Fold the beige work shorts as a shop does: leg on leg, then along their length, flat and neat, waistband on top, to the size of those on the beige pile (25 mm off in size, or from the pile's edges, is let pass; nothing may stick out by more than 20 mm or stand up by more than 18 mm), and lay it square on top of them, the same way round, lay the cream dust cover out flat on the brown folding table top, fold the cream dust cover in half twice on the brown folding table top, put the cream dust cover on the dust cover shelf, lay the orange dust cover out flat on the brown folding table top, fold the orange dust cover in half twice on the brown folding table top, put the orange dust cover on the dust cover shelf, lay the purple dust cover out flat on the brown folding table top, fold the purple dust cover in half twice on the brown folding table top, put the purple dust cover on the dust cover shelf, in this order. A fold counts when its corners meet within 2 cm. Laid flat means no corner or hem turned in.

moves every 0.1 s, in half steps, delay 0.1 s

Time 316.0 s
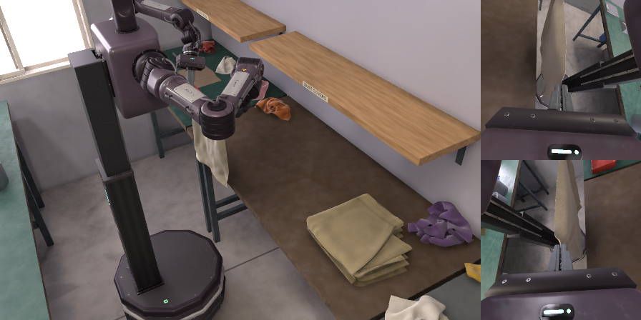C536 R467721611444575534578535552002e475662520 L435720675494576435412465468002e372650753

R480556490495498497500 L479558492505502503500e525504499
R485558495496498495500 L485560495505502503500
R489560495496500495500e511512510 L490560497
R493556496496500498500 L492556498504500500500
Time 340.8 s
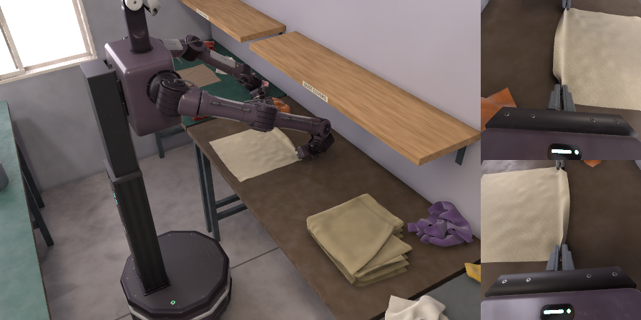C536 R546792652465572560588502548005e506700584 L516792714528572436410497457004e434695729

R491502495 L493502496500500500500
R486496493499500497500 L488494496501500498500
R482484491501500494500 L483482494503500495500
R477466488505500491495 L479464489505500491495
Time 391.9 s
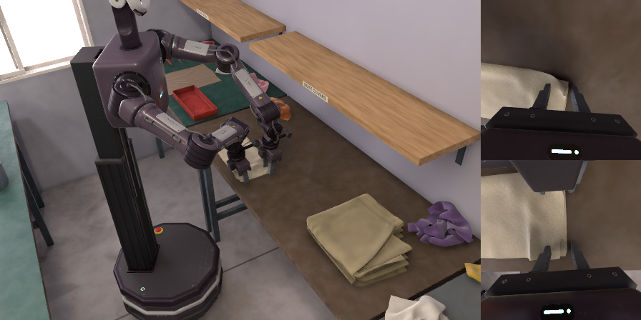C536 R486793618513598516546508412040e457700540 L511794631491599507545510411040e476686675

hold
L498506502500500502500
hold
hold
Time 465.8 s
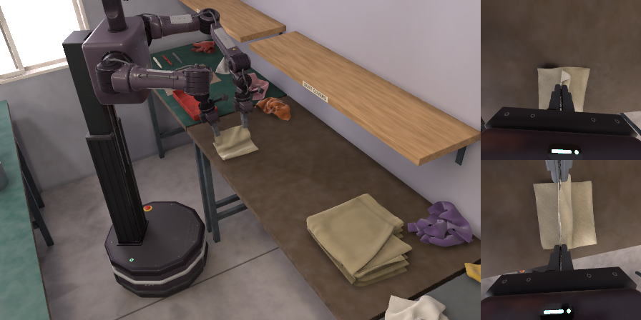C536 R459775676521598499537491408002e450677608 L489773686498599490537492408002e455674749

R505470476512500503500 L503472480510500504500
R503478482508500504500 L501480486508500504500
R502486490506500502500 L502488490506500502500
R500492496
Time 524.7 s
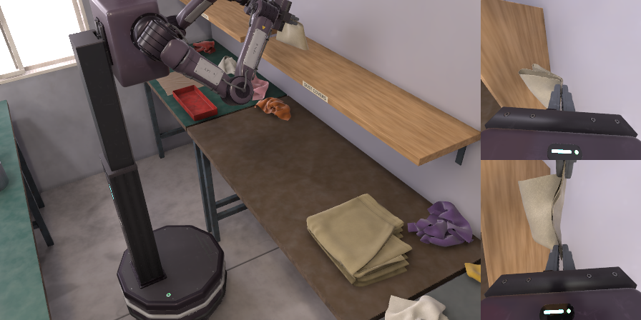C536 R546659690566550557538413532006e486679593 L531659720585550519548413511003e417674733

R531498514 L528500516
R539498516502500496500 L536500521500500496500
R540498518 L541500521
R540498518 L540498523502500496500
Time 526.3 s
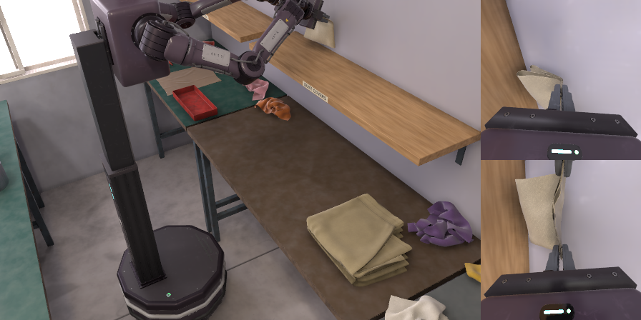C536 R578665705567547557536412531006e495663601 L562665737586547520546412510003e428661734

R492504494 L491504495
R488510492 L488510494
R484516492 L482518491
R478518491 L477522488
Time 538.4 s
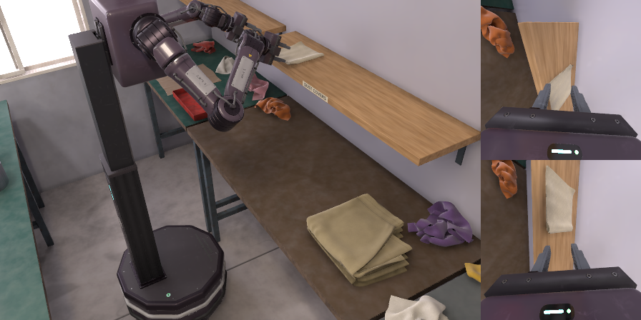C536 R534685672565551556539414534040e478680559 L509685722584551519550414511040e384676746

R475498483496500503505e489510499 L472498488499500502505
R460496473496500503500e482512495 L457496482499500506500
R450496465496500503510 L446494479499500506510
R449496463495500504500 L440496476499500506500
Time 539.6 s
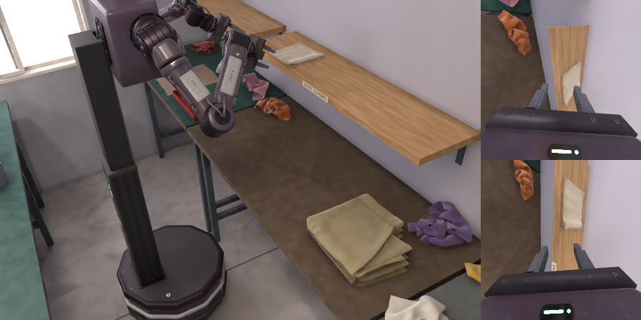C536 R518684661562557554544418537050e471685557 L491684715580557518556418513050e378677745

hold
hold
R496498498 L497498496
hold
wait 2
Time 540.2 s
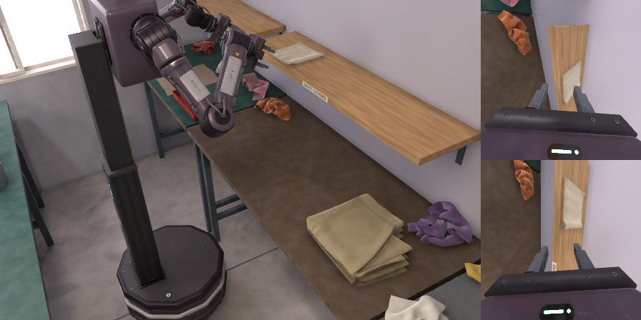C536 R518684660562557553544418537050e471685557 L491684714580557518556418513050e378677745

R498500499 L498500499
R498506499e503510506 L498508499e505512498
R496516498e503520506 L496516498e505522498
R498524499e502528505 L498524499e505530498
R498532499e502536505 L498532499e504536500
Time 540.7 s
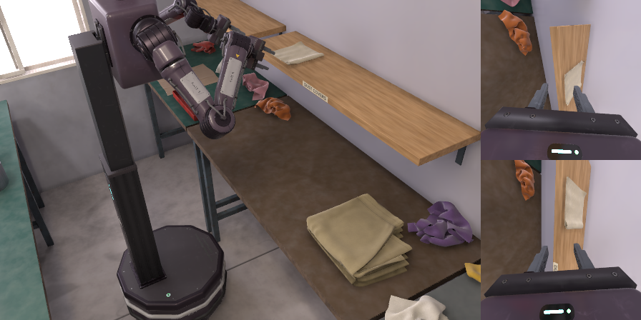C536 R518687660562557553544418537050e471689557 L490687714580557518556418513050e379681745

R498542499e501542503 L498542499e502542501
R498548499e498540495 L498546499e496542500
R498550499e496536487 L496550498e490540502
R496548498e498536490 L496548498e492538503
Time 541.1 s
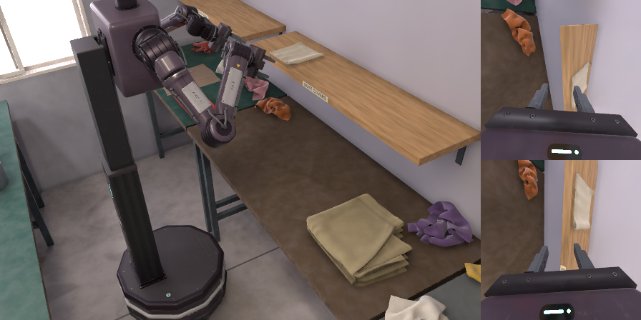C536 R518697661562557553544418537050e470698555 L491697714580557518556418513050e377691745

R496542498e501540498 L497542501e500540500
R498538499e503542504 L497538501e505542498
R498538499e502542505 L498538499e505544498
R498540499e501542503 L498540499e503544499
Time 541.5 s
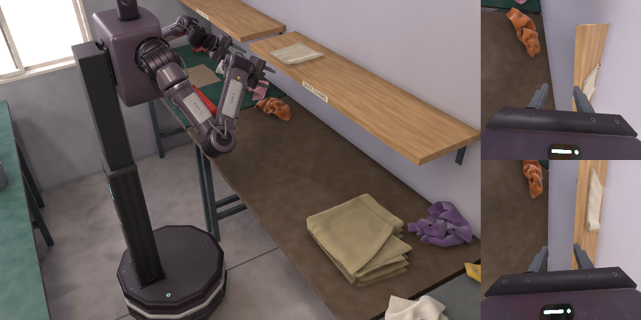C536 R518707661562557553544418537050e470707555 L490707715580557518556418513050e377700745

R498540499e502542501 L498542499e500542500
R498542499e500542500 L496542498e500542500
R498540499e502542505 L496540498e504542500
R496540498e502542505 L498540499e505544498
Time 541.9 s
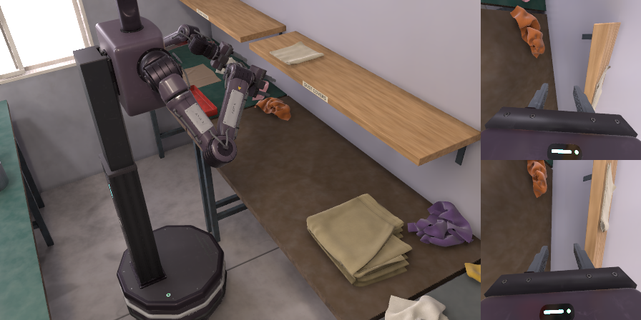C536 R518716661562557553544418537050e470717555 L490717714580557518556418513050e377709745

R499540497e501542503 L498540499e503544499
R499542497e499542502 L498542499e503542499
R498540499e501542503 L498540499e503542499
R498540499e501542503 L498540499e503542499
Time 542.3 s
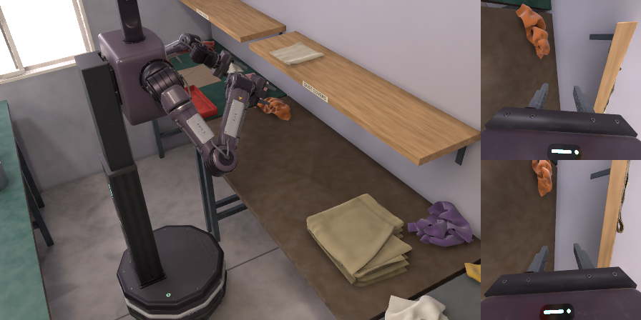C536 R518726660562557553544418537050e470726555 L490726714580557518556418513050e377719745

R498540499e503542504 L498540499e504542500
R498540499e503544504 L498540499e504544500
R498542499e500542500 L498542499e501544498
R496542498e500542500 L498542499e501542498
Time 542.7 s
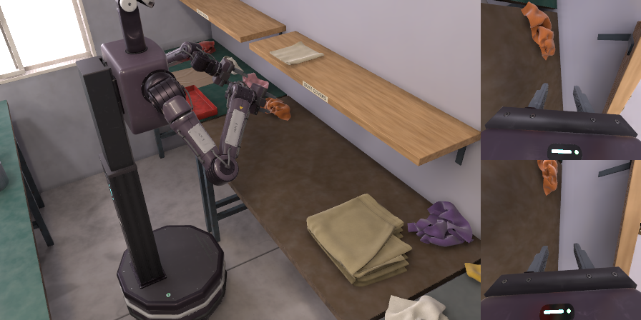C536 R518735661562557554544418537050e470736555 L491735714580557518556418513050e377728745

R496540498e503542504 L498540499e503542499
R498538499e503542504 L498540499e503542499
R498538499e502544505 L498538499e505542498
R498532499e505546516 L498532499e513546497
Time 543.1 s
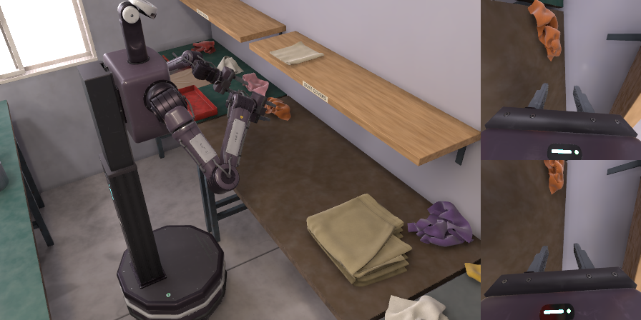C536 R518745661562557553544418537050e470745555 L491745714580557518556418513050e377738745

R498522499e508540520 L498522499e516540495
R498512499e503524513 L498512499e510522498
R498504499
hold
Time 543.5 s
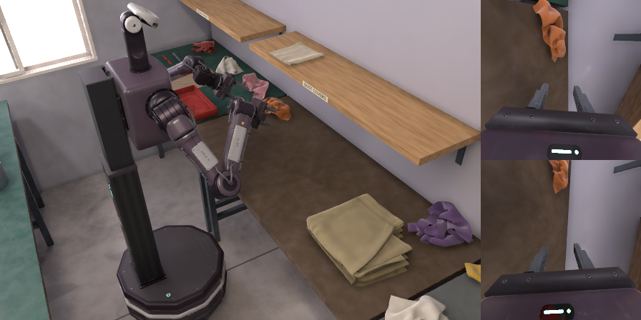C536 R518749661562557554544418537050e471751558 L491749715580557518556418513050e379743745

L496500498
hold
hold
B500501500
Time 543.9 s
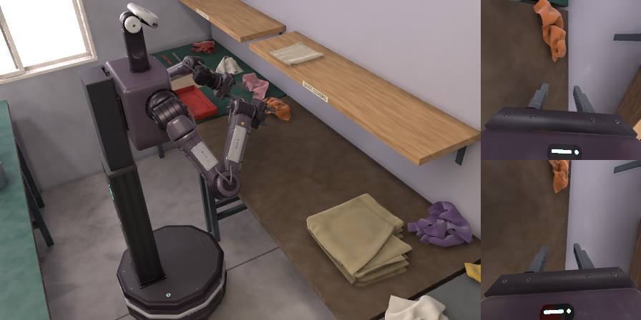C536 R518749661562557553544418537050e471751557 L490749714580557518556418513050e379743745

B500508500
B500521500
B500536500
B500547500
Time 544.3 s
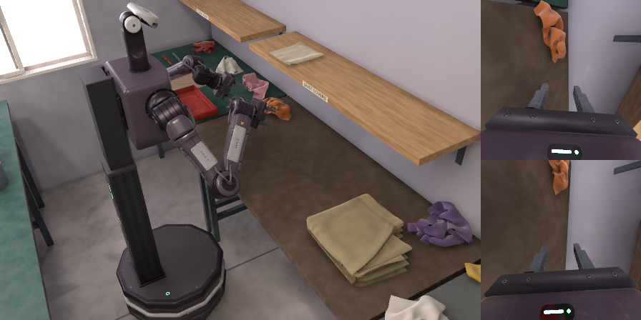C536 R516749665562557554544418537050e467751565 L488749719580557518556418512050e374743753

R494498508498500499500 B500553500
R497498501 B499553500
B499549499
B500540499
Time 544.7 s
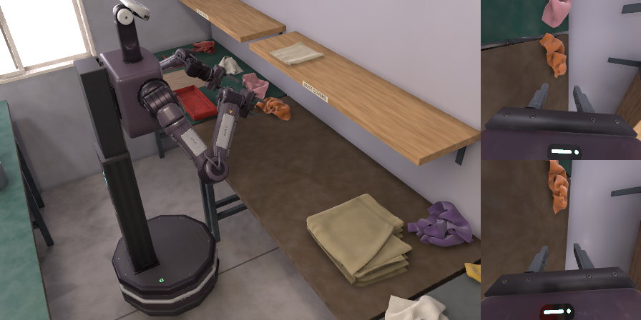C536 R504749687562557553543418537050e456751586 L477750741580557517556418513050e364743773

B500528500
B500514500
hold
hold
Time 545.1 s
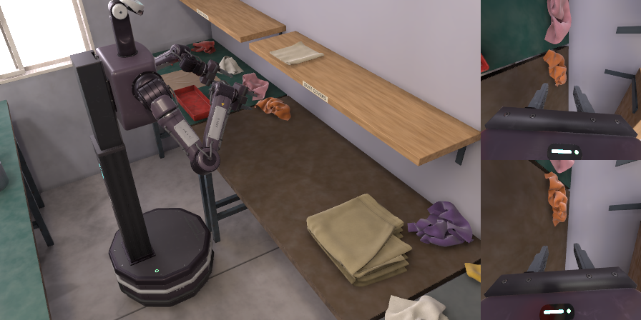C536 R500749696563557553543418537050e452751592 L472750750580557517556418513050e361743780

hold
hold
hold
hold
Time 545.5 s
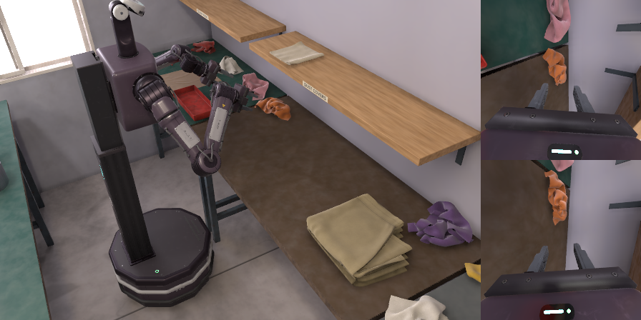C536 R500749695562557553544418537050e453751592 L473749749580557518556418513050e361743780

hold
hold
E500503
E500519
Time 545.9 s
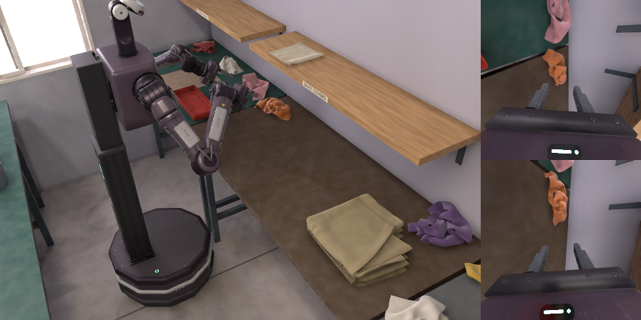C536 R500749695562557553544418537050e453751592 L472749749580557517556418513050e361743780

E500539
E500548
E500537
hold
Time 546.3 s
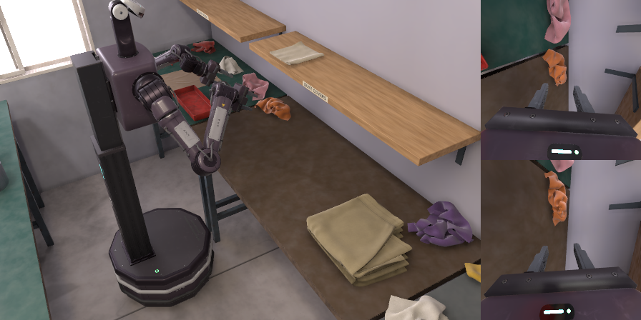C536 R500749695562557553544418537050e453751592 L472749749580557517556418513050e361743780

hold
hold
hold
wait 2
R502500501495496497500 L499500502505504503500
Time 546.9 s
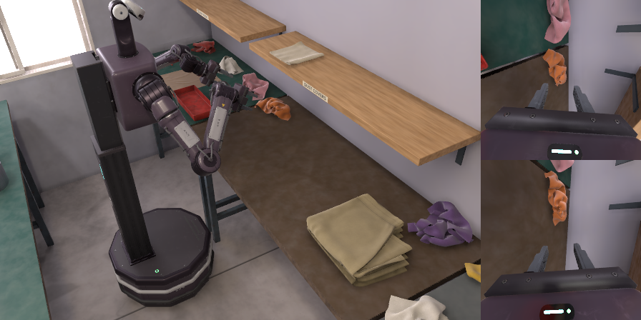C536 R500749695562557553544418537050e453751592 L472749749580557517556418513050e361743780

R505500503490490493500 L500502504510508503500
R511502505485482490500 L504506506515512506500
R513506505481478488500 L504508509520514508500
R515506506480478487500 L507508508522516509500
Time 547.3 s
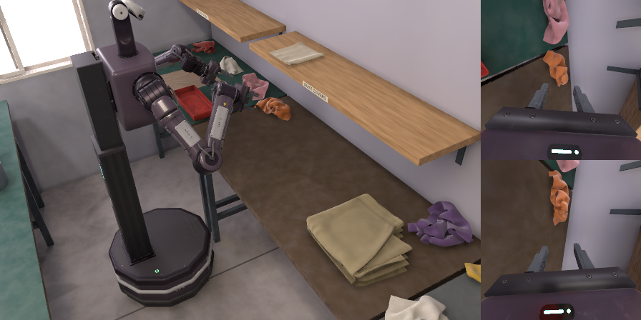C536 R502750696560559554535420549050e456748592 L473751751579558517559419501050e361741782

R517508506480476487500 L507510508522518509500
R516508508480476487500 L506510510520518508500
R516508508480476485500 L507510508520516508500
R516508508480476485500 L507510508523516507500
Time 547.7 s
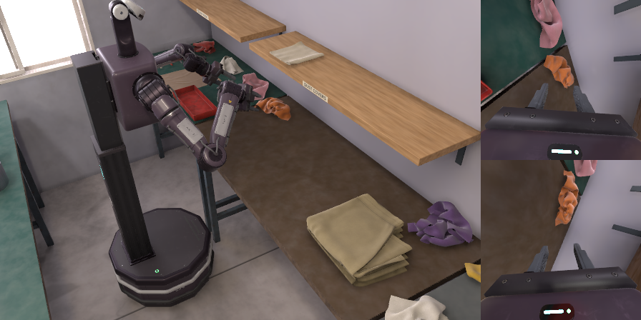C536 R506752698557562555516426566050e460744592 L475753753577561517563425480050e363739783

R519510507480476485496 L508510506523518507496
R518512509481476484500 L507512508520518508500
R520512510481476484500 L507512508521518506500
R520512510483474485506 L510512507523518507506
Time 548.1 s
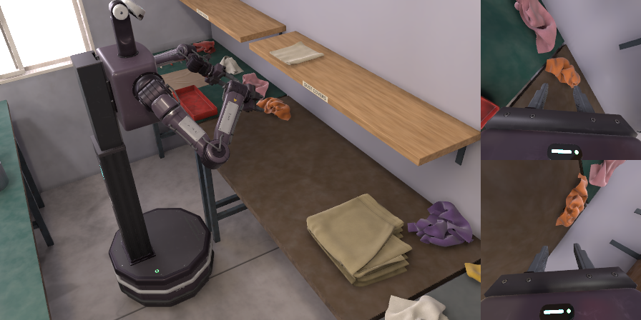C536 R511755700554563556495437577050e463742592 L477756755576563517564434459050e363736785

R520512508483474485500 L511514505523518507500
R522512509486476484500 L511514505521520506500
R521514511486476484500 L511514505521520506500
R519514512486474484500 L511514505521518506500
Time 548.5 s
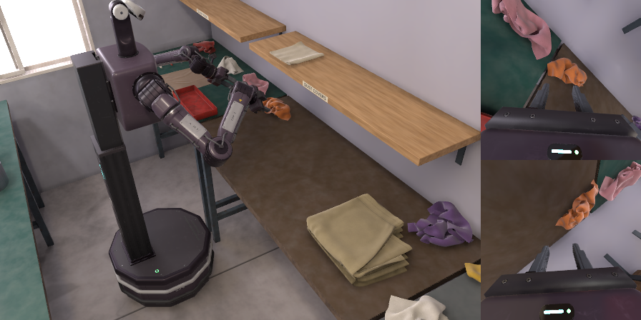C536 R516758703550564558472449581046e465739592 L480760756575564517559447440046e365735786

R519516512487474482494 L512514506521518506494
R520516515487474482500 L512514504521520506500
R519516516486474484500 L512514504521520506500
R519518516486474484500 L512516504521520506500
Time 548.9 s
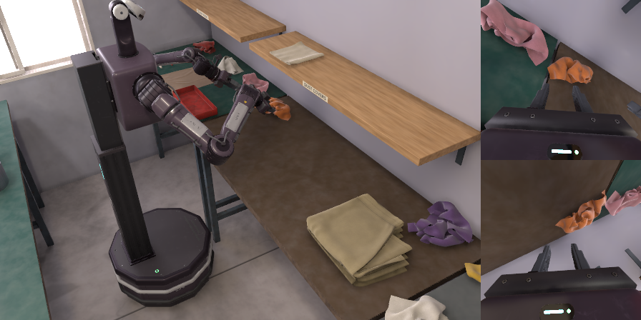C536 R521762706547565560450463578040e467737594 L483763758574565517551461423040e367733787

R519518516487474482500 L512516504520520506500
R519518516486474484500 L513516502520520506500
R519518516488472485500 L513516502521518506500
R518520518488472485500 L514516503521520506500
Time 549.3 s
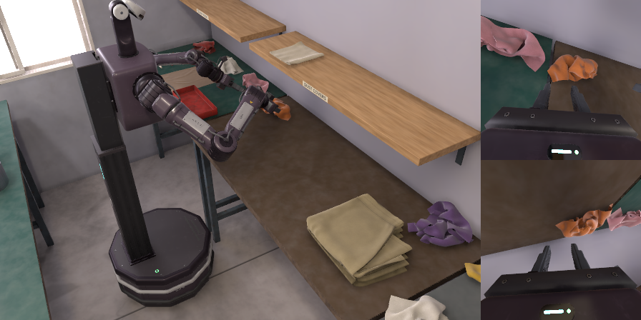C536 R525767710542566562431479569040e470736597 L487767759573566516540477411040e369732787

R518522518488474485500 L513518500520520506500
R519520521488474485500 L513518500520520506500
R517520520488474485500 L513516502519520507500
R511516513490480488500 L510510503515514506500
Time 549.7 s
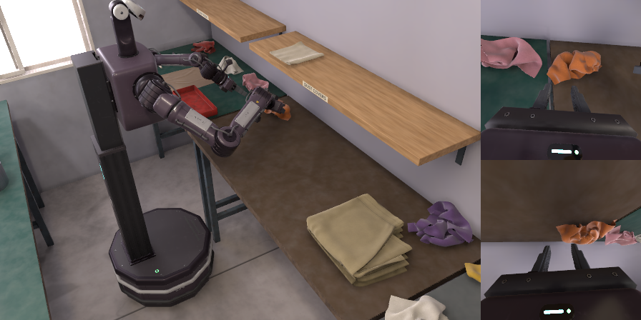C536 R530772715537567564416494554040e473734602 L490772759572568515527494404040e372731787

R505508507495488493500 L504506500508508502500
R501502503497494496500 L499502497504504500500
hold
L498498499
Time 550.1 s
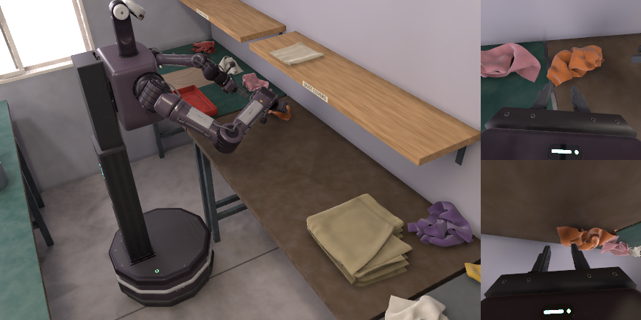C536 R532774717535568564412500547040e474733604 L491773759572568516521500402040e373731787

hold
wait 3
L500498500
R501498498
hold
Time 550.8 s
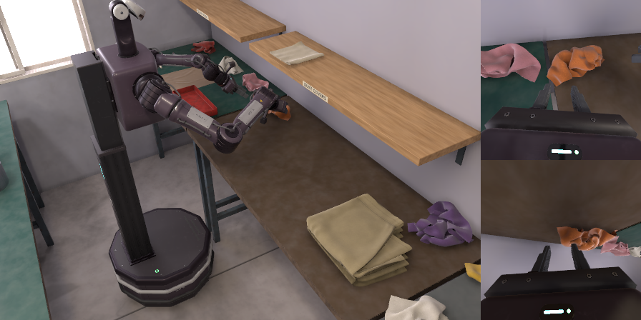C536 R532774716535568564412500547040e474733604 L492773759572568516521500402040e373731787

R498498499
hold
R499502502500498500500
R504506506499496502500
R507510513501496503496
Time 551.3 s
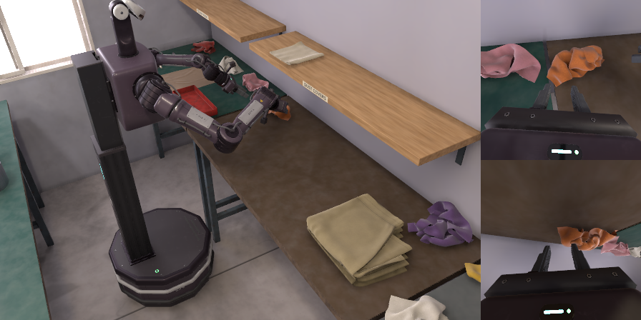C536 R532775717534569565411500546040e474733605 L492773759572568516521500402040e373731787

R509516518499494502500
R510520521498492504500
R512520520498494504500
R512520520499494502500
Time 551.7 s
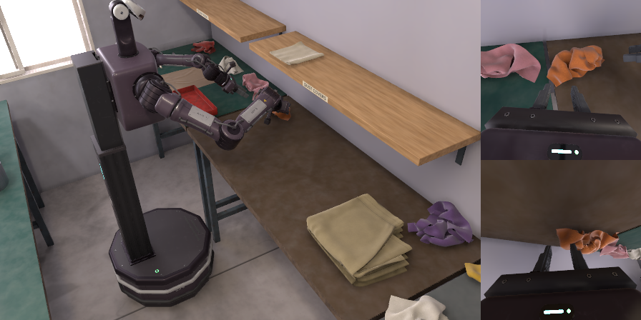C536 R535779721529570565409498542036e476733612 L492773760572568516521500402040e373731787

R510520521
R510522521499496502500
R511522519
R508522520
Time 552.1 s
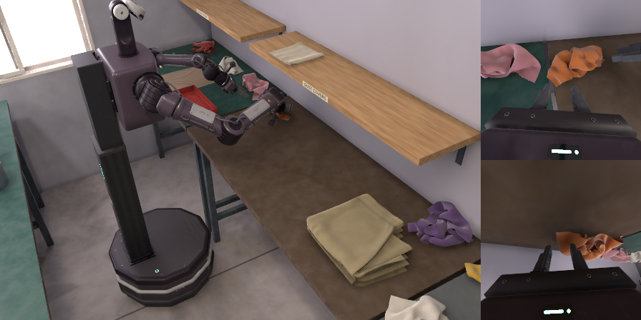C536 R538784726525571566408497539036e476732619 L492773759572568516521500402040e373731787

R506524519
R507524517
R506526514
R503522511
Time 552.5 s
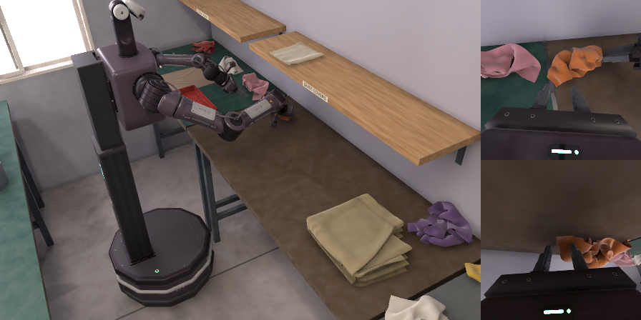C536 R540790730525571566408497539036e476733625 L492773760572568516521500402040e373731787

R502516505
R500508500
hold
R499504497
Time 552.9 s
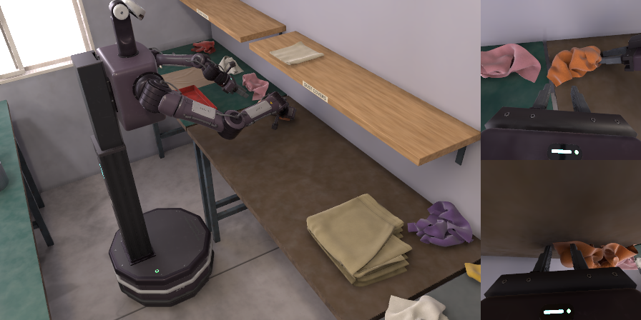C536 R540793732525571566408497539037e476733627 L491773759572568516521500402040e373731787

hold
R499504497500500500494
hold
hold
hold
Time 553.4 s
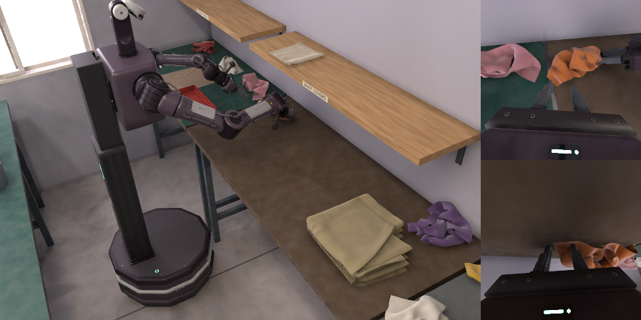C536 R540793732525570567408497538031e476733627 L491773759572568516521500402040e373731787

R499504497500502500493
hold
R496506498497500501495
R494506499
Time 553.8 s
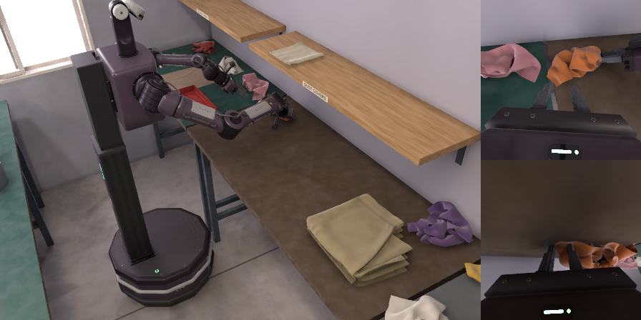C536 R540793732525570567408497539020e476733627 L491773760572568516521500402040e373731787

R492506498498500499495
R489506499
R492506498500500500495
R489506499499500502500
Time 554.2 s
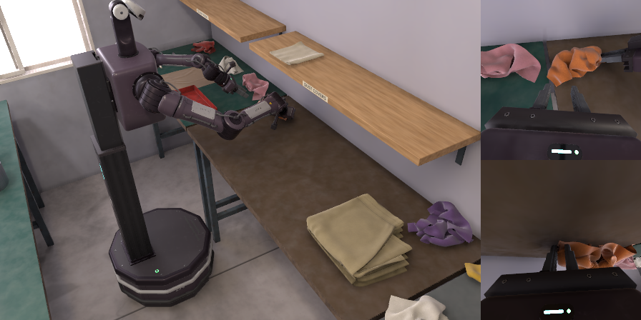C536 R539792733526570567408497538009e476734626 L492773759572568516521500402040e373731787

R492508498497500501497
R489508499
R492508498
R491508500
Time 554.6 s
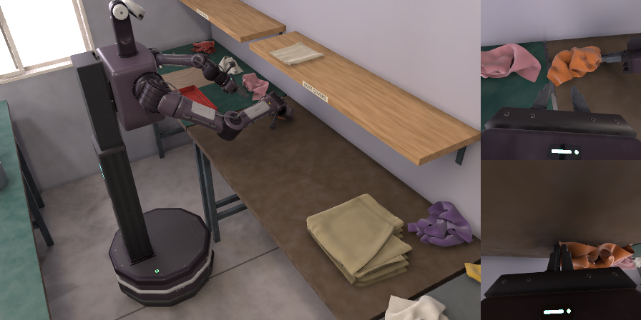C536 R538792733526570566408497539003e475734626 L491773759572568516521500402040e373731787

R489508499499500502500
hold
hold
R492506498
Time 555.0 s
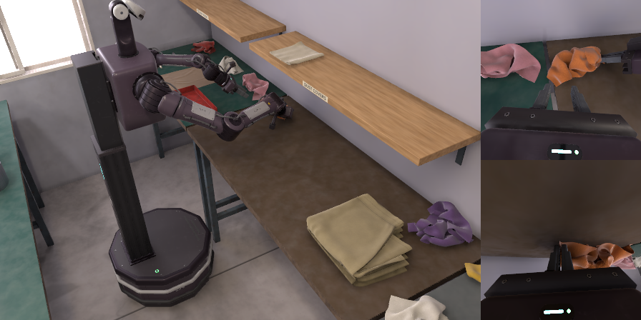C536 R538792733526570567408497539003e475734626 L492773759572568516521500402040e373731787

hold
R492502494
R490494488
R491484482
R493476478
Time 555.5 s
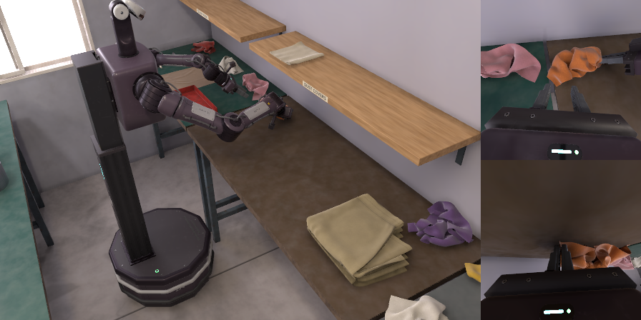C536 R536791731525571566408497539003e475734623 L492773760572568516521500402040e373731787

R496478482
R497486489
R498492495
hold
